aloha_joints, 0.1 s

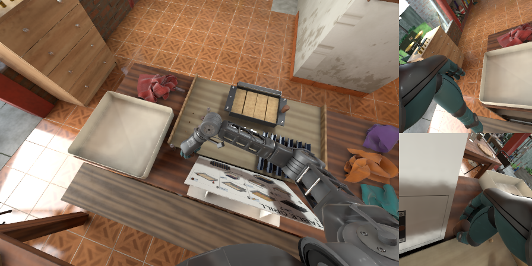R joints 29 29 -53 102 70 -74 -54, 393 -23 869, 0 -1 -100, -23 97 -1, 21, tips 15 29 124, 24 65 125, 7 64 126, -10 40 64. L joints 1 66 37 120 72 -98 15, 422 476 1227, 0 0 -100, -100 0 0, 96, tips 15 12 123, 21 -106 124, 4 -106 125, -13 -107 122. Torso joints 503. Base. Head -15 68. Camera 215 -15 1562, 36 -10 -93, -26 -97 0
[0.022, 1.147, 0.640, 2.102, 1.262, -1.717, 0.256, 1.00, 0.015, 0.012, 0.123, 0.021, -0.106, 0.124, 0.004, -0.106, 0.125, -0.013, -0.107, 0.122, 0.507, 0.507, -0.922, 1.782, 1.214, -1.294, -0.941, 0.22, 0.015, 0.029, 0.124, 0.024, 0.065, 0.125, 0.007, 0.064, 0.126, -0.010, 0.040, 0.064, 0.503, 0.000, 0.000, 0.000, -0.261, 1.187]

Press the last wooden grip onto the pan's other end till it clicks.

[0.022, 1.147, 0.640, 2.102, 1.262, -1.717, 0.256, 1.00, 0.015, 0.012, 0.123, 0.021, -0.106, 0.124, 0.004, -0.106, 0.125, -0.013, -0.107, 0.122, 0.511, 0.509, -0.920, 1.789, 1.216, -1.300, -0.934, 0.06, 0.016, 0.041, 0.122, 0.023, 0.060, 0.124, 0.006, 0.057, 0.123, -0.010, 0.040, 0.061, 0.503, 0.000, 0.000, 0.000, -0.260, 1.186]
